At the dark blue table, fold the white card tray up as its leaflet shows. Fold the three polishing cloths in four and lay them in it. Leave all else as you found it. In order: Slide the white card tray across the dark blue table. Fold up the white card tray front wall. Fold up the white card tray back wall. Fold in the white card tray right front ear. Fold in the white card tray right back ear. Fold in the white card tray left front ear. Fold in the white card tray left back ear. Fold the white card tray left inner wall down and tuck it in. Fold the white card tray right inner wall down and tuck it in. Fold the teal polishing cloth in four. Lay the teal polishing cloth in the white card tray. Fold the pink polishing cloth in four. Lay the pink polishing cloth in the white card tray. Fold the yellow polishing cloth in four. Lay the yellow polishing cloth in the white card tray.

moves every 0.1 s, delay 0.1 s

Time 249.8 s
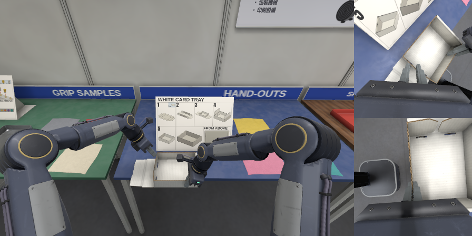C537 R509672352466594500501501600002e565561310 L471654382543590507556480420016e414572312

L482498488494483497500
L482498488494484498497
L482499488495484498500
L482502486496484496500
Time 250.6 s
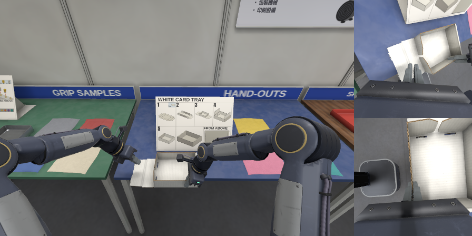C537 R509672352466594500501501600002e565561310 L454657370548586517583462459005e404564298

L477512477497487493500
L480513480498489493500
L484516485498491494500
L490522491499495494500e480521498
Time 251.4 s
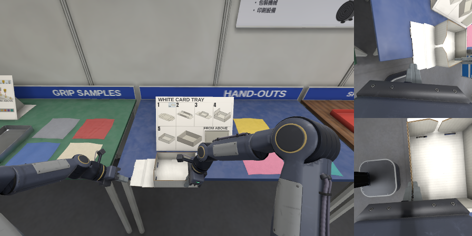C537 R509672352466594500501501600002e565561310 L442674360559577524581444481000e387576290

L501523502500501496500
L503517501500501497500
L507511500
L510506500
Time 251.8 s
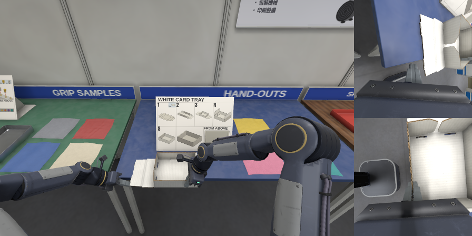C537 R509672352466594500501501600002e565561310 L442684361565573523576439479000e383588294

L512504499
L510503499
hold
hold
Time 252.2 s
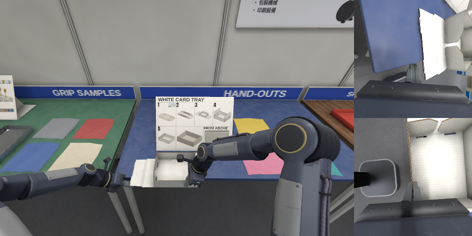C537 R509672352466594500501501600002e565561310 L446687361565573523576439479000e384589296

hold
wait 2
L503498499
L505497499
L506497500501500500500
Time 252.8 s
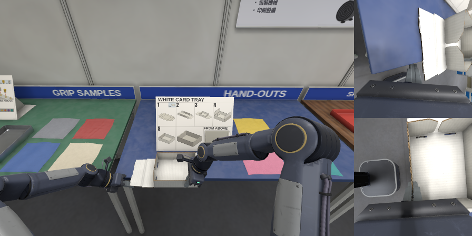C537 R509672352466594500501501600002e565561310 L447687361565573523576439479000e384589297

L504496500
L503494499
L502493499
L502493499
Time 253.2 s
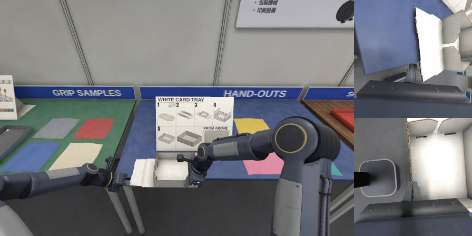C537 R509672352466594500501501600002e565561310 L448685361565573523576439479000e384588297

L502494499499500500500
L502494499
L501493499
L502493499
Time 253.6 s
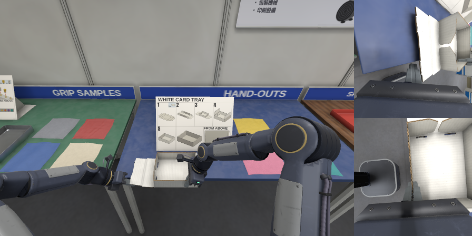C537 R509672352466594500501501600002e565561310 L449683361565573523576439480000e385586296

L502493499
L502494499
L502494499
L502493499
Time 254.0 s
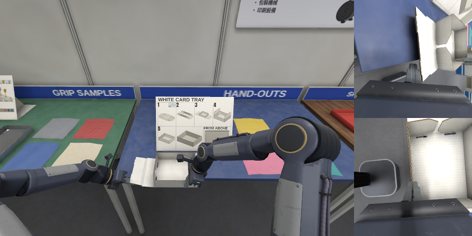C537 R509672352466594500501501600002e565561310 L449680361565573523576439480000e386584296

L502493499499500501500
L502494499
L502494499
L502494499
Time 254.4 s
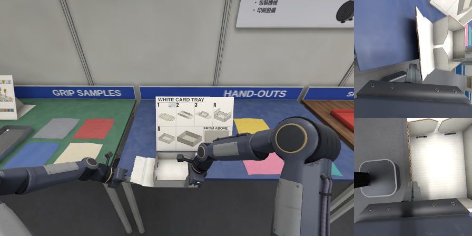C537 R509672352466594500501501600002e565561310 L450678361564574522577439480000e387582295

L503493499
R501500499 L503493499
L503493499
L503494499
